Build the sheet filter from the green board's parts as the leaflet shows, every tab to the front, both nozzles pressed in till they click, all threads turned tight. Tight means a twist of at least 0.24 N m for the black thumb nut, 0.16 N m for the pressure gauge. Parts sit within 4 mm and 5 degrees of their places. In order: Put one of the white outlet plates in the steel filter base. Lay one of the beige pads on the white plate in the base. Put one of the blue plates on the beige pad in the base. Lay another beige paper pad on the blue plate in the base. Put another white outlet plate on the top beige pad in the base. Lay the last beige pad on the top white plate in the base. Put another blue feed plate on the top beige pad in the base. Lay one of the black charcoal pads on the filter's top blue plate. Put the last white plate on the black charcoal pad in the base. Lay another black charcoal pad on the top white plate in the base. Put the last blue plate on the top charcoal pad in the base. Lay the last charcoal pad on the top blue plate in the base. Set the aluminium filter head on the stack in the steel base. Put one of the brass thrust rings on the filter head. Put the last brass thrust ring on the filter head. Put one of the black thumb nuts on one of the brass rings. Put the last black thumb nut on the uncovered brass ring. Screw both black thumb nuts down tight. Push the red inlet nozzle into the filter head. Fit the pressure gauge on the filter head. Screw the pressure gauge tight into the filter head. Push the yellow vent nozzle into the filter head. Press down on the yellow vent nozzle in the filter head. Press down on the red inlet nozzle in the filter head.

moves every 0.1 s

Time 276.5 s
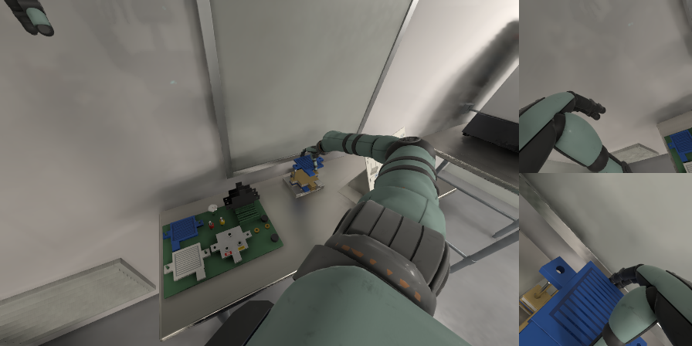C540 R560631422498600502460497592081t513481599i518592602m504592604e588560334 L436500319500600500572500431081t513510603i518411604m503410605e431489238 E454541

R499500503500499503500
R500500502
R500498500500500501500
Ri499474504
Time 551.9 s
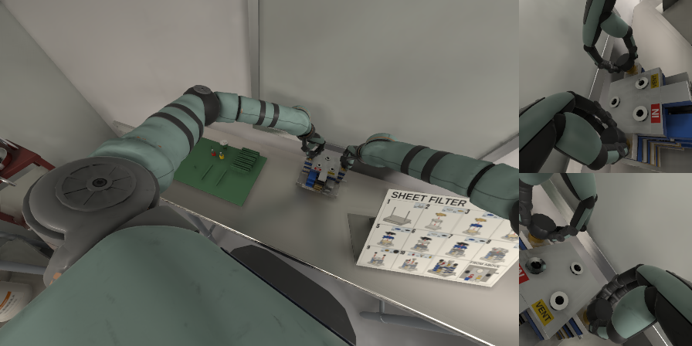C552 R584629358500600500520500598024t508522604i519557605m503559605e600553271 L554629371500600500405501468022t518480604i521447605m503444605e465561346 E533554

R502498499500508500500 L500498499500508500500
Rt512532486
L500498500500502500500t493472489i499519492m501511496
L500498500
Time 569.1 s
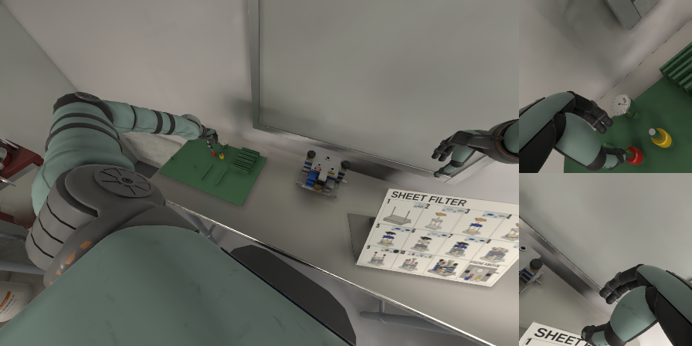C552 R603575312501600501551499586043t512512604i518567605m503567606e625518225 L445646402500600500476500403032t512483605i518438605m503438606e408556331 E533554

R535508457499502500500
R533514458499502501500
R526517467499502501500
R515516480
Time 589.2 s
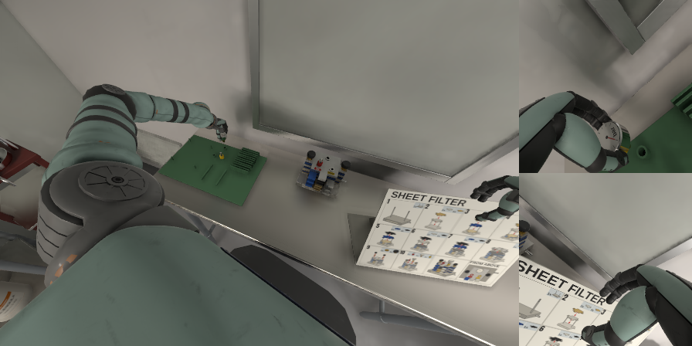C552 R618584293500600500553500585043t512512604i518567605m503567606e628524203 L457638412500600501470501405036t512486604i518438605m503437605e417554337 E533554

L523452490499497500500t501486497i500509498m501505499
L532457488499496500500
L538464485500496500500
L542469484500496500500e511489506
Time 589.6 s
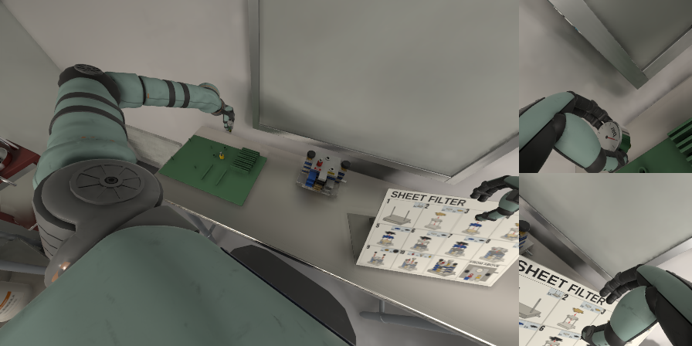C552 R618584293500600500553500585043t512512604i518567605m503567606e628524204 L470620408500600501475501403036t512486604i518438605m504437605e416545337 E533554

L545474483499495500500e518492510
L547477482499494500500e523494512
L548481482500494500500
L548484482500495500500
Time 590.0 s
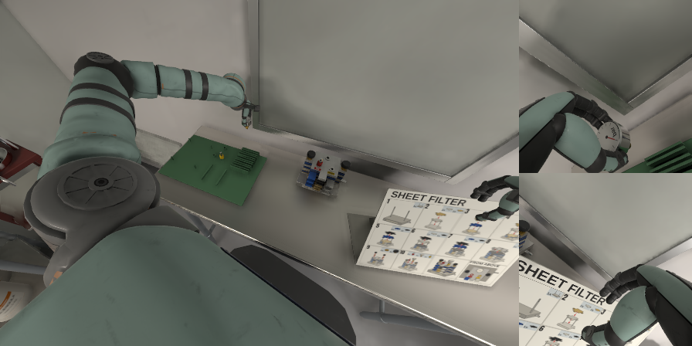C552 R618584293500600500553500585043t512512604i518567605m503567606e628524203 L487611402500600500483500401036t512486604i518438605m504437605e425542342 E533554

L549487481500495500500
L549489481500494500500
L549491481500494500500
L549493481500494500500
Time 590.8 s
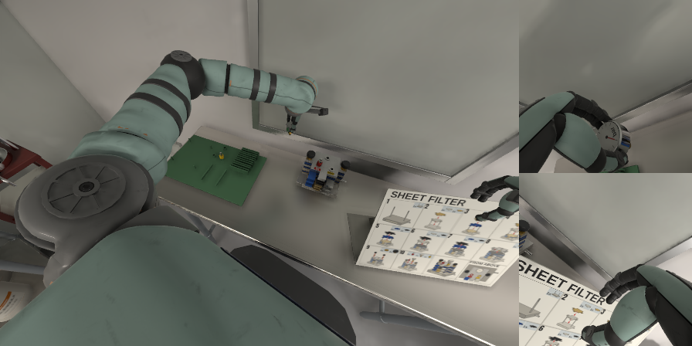C552 R618584293500600500553500585043t512512604i518567605m503567606e628524203 L534606385500600500502500400036t512486604i518438605m504437605e462544348 E533554

L549503481501495500500
L548505482500495500500
L547508482500494499500
L546512482501494499500t502486498
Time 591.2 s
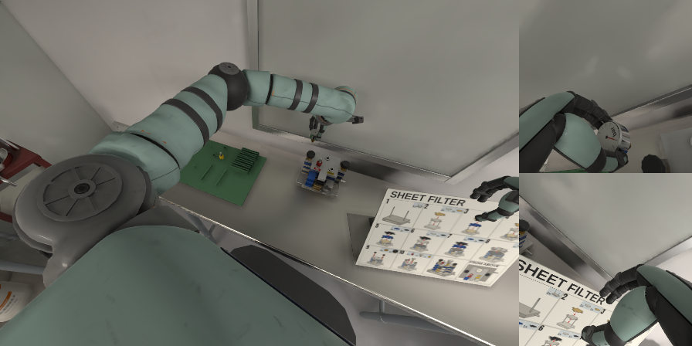C552 R618585293500600500553500585043t512512604i518567605m503567606e627524203 L556609378500600499511500401036t512486604i518438605m504437605e486548343 E533554

L544519483501495499500
L538524486501496499500
L524522490501497500500
L509516495
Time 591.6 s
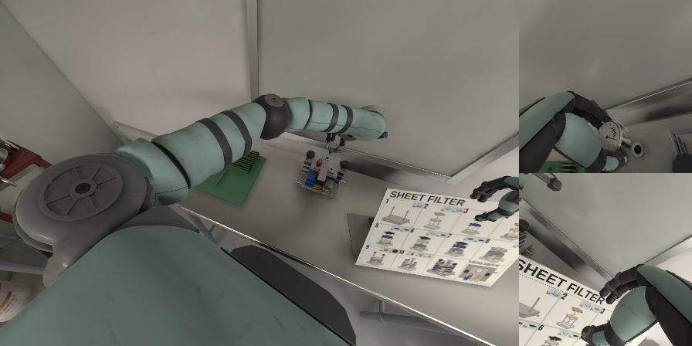C552 R618585293500600500553500585043t512512604i518567605m503567606e627524204 L572619372499600500518500402036t513486604i518438605m504437605e505557329 E533554

L500508499
L497502501
hold
L498499500500500499500
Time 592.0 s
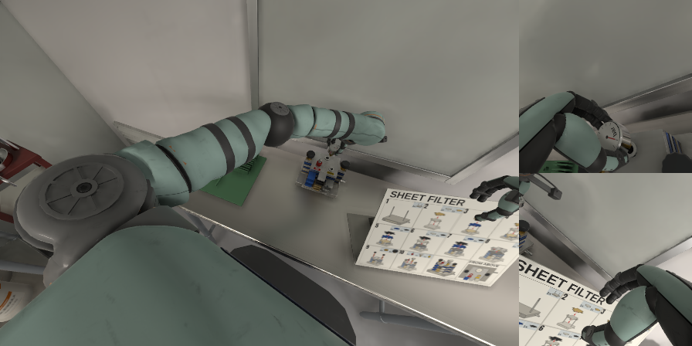C552 R618584293500600500553500585043t512512604i518567605m503567606e628524204 L573621372499600500518500402036t513486604i518438605m504437605e507559327 E533554

hold
L498498499
L497500499
L495502500
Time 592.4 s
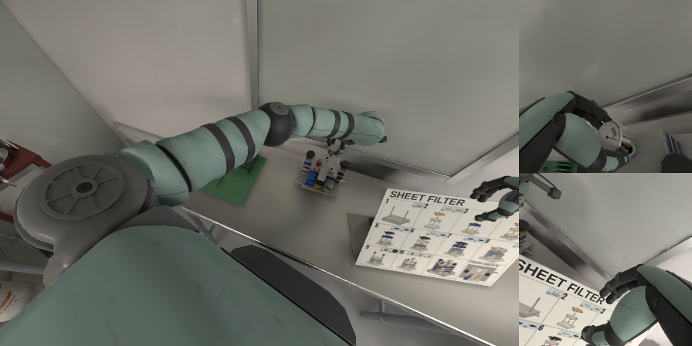C552 R618585293500600500553500585043t512512604i518567605m503567606e627524204 L573622372500600500518500402036t513486604i518438605m504437605e507559328 E533554

L494503500
L494504500
L496505500
L498504499
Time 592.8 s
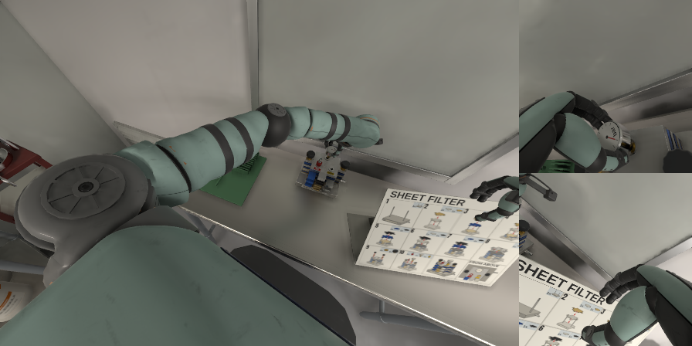C552 R618584293500600500553500585043t512512604i518567605m503567606e627524203 L572625372500600500518500402036t513486604i518438605m504437605e506561328 E533554

L498502499
L498500499
hold
L498499499
hold
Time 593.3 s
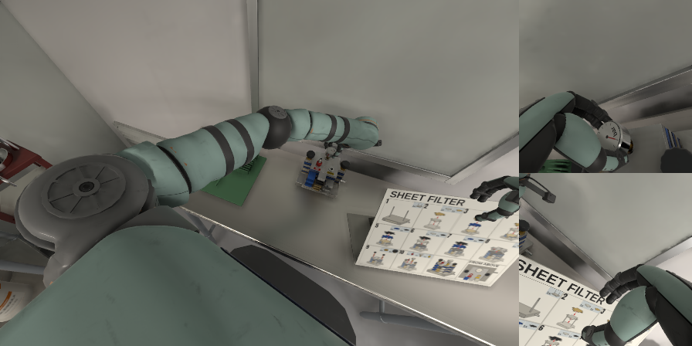C552 R618585293500600500553500585043t512512604i518567605m503567606e627524204 L572626372500600500518500402036t513486604i518438605m504437605e506561328 E533554

hold
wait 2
L497498499
hold
hold
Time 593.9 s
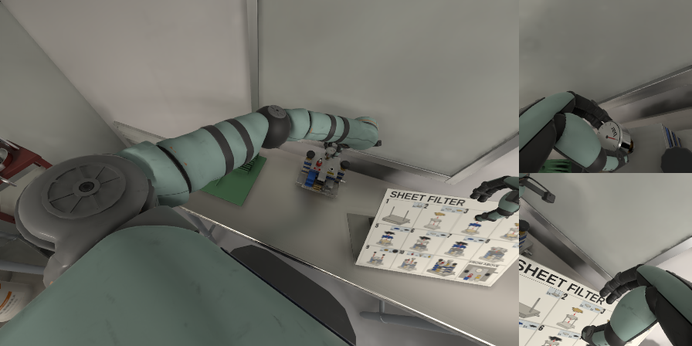C552 R618585293500600500553500585043t512512604i518567605m503567606e627524203 L572626372500600500518500402035t513486604i518438605m504437605e506561328 E533554

hold
L497500500
L497501500
hold
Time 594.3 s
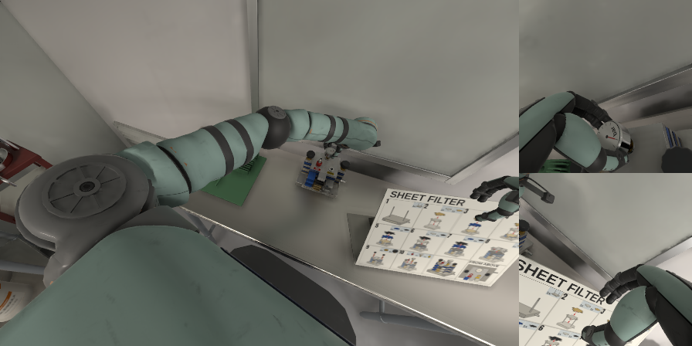C552 R618585293500600500553500585043t512512604i518567605m503567606e627524203 L571626372500600500518500402036t513486604i518438605m504437605e506562328 E533554

hold
L497498499500514500500t501485497i499509498
L496498498500531500500e471491526
L496498499500544500500e463491529
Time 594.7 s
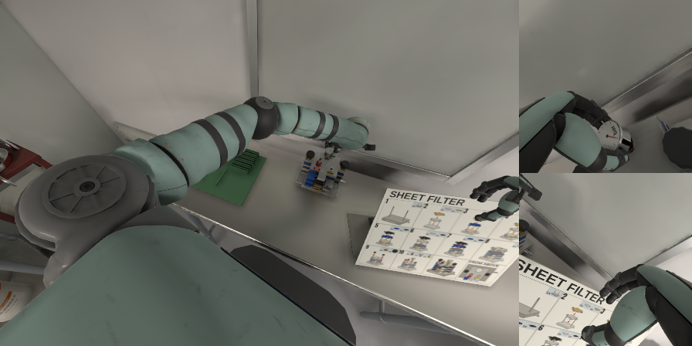C552 R618585293500600500553500585043t512512604i518567605m503567606e627524204 L571626372500600500487500401035t514485604i518437605m504437605e499560334 E533554

Re499498502 L496498499499552500500e460495525
L496498498499555500500e463499519
L496498498499555500500e472502513
L496499498500551499500t498487497i499512498m500506499e480507507
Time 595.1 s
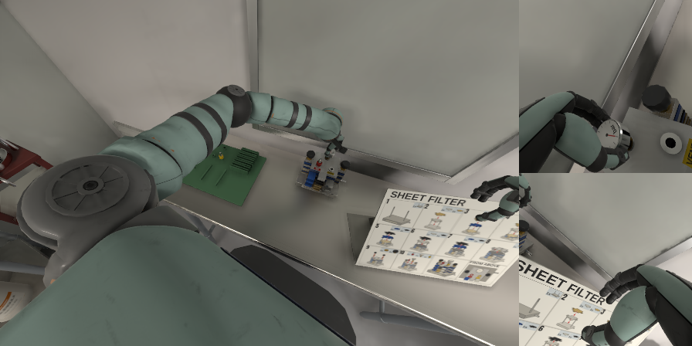C552 R618584293500600500553500585043t512512604i518567605m503567606e627523203 L571626371499600500419499441035t515484604i518436605m504436605e484558342 E533554

L496498499500547499500
L496498500500543499500
L497498500499539499500
L496499500499531499500t499492499i500508499m500505499
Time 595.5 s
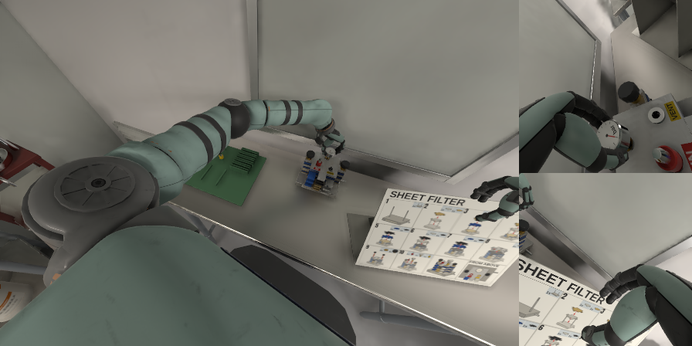C552 R618584293500600500553500585043t512512604i518567605m503567606e627523203 L570626372500600500400500499035t514484604i518436605m503436605e483565341 E533554

L496499499500517499500t500498500i500501500m500501500
L497498500500500500500t500501500i500499500m500499500
L497498500500481501500t500501500i500498500m500498500
L497499499500468500500t500502500i500498500m500498500
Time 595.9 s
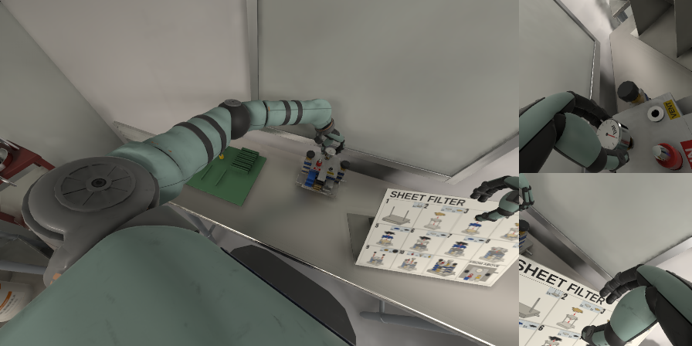C552 R618584293500600500553500585043t512512604i518567605m503567606e627523203 L570626372499600500401499488039t514485604i518433605m503433606e483566341 E533554

L498499499500461500500t500503500i500498500m500497500
L499499498500457500500t500507500i500495500m500494500
L500498498500452500500t499506500e512490497
L500498499500447499500i499496499m500498499
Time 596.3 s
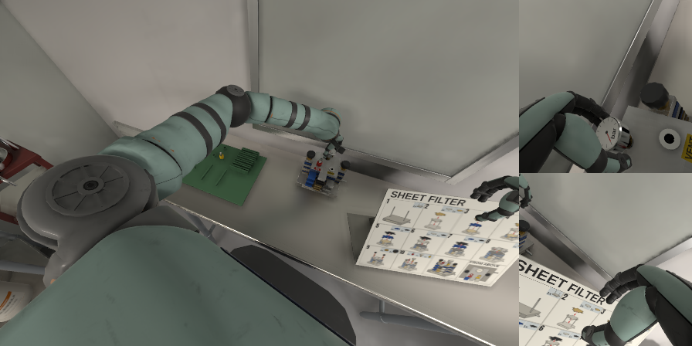C552 R618584293500600500553500585043t512512604i518567605m503567606e627523203 L571626371499600499431499428050t514491604i518428605m503428606e484558342 E533554

L500498500501443499500i499500500
L500497500501443500500t499498500i500501500m500501500
L500497499501450500500t499494500i500506500m500505500
L499498499501459501500
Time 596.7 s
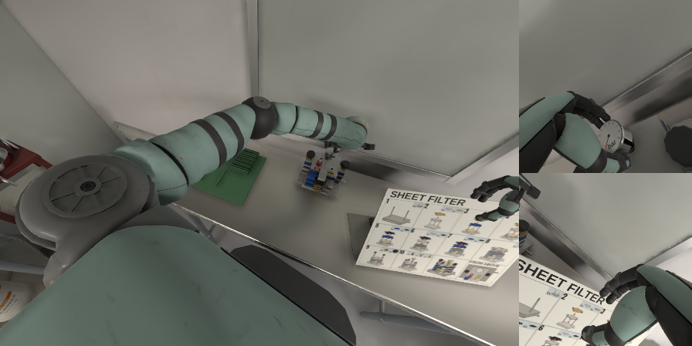C552 R618584293500600500553500585043t512512604i518567605m503567606e627523204 L571626372501600500502500400045t513489604i518431605m503431605e498560334 E533554

L498499498500474501500t500495500i500505500m500505500
Lt500501500i500505500m500505500
Li500505500m500505500
Li500505500m500505500
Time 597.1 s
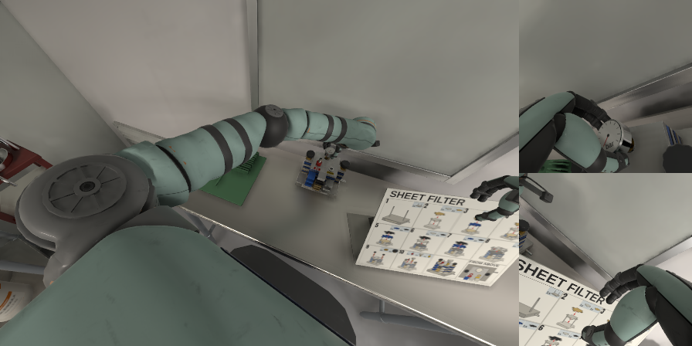C552 R618584293500600500553500585043t512512604i518567605m503567606e627523204 L571626372500600500517500402040t512488604i518436605m503437605e504562329 E533554

L498499499500510500500i500499500m500505500e493495507
L499498498500524500500m500505500
L498498498500539500500t501495500i500503500m500501500
L498499498499550500500t501489499i500508499m500502499
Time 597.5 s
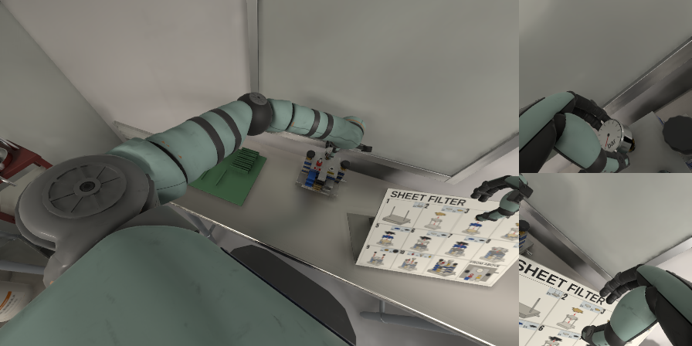C552 R618584293500600500553500585043t512512604i518567605m503567606e627523203 L571626372499600501473501404038t512487604i518435605m503438606e496559336 E533554

L498499498499554500500t501484498i500512498m501504498
L498499498499555500500m501505498e470500514
L498499498499552499500t501488498
L498498497499547499500t501489498
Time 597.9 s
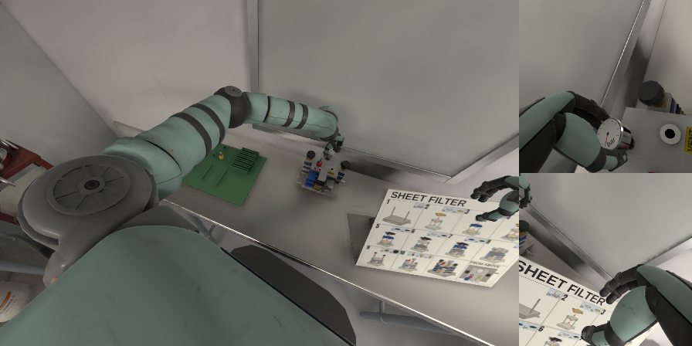C552 R618584293500600500553500585043t512512604i518567605m503567606e627523203 L571626371499600501412500452035t512484604i518435605m503437605e483559342 E533554

L498498497499544500500m500506498
L498498498499540500500t502490498
L497498498499534499500t502492499i499509499m500505499
L497499497499520499500t500497500i500503500m501501500
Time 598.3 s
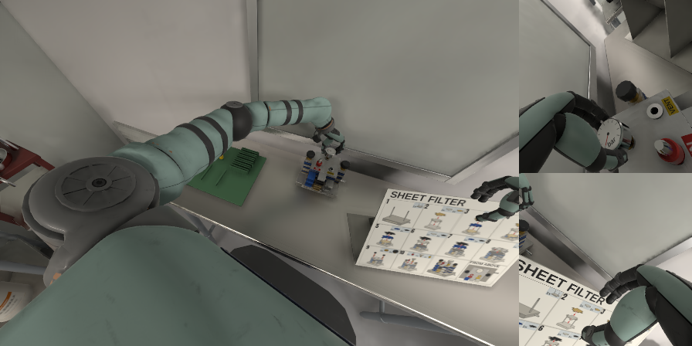C552 R618584293500600500553500585043t512512604i518567605m503567606e627523203 L570626372500600501400500505035t512484604i518435605m502437605e484567340 E533554

L497498497499505500500t499500500i500499500m501499500
L497498497500487500500t500501500i500499500m501498500
L497499497500471500500t500502500i500498500m500498500
L497499498499462500500t501502500i500498500m500498500
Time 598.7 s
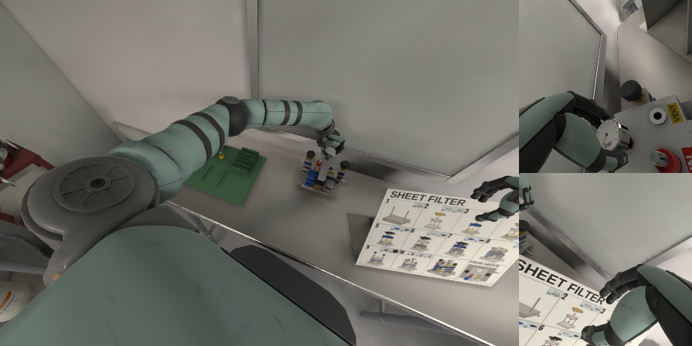C552 R618584293500600500553500585043t512512604i518567605m503567606e627523203 L570626371499600501402500479040t512486604i518432606m503433605e482564342 E533554

L498499499499458500500t500506500i500495500m500495500
L499499499499454500500t501506500i500494500m500495500e510487499
L500499499500448500500
L500498500501443500500i500499500m500498500
